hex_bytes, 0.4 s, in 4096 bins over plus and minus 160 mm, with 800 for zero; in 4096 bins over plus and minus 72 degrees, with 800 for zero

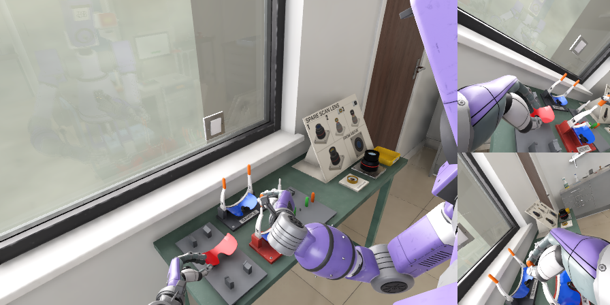R 69 550 645, -55 45 70, 78 -3 63, 3, tips 15 38 124, 24 55 125, 5 56 125, -10 43 55. L -104 643 499, 70 42 57, 63 0 -78, 16, tips 15 -31 124, 23 -62 125, 6 -62 125, -10 -40 66. Base. Camera 759, -3 51 86, 100 6 0

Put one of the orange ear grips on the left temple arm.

7F07FA81E7F47FB835FFF800800800800800800800800800800800800800800800800800800D53800800800800800800800800800800800800800800800
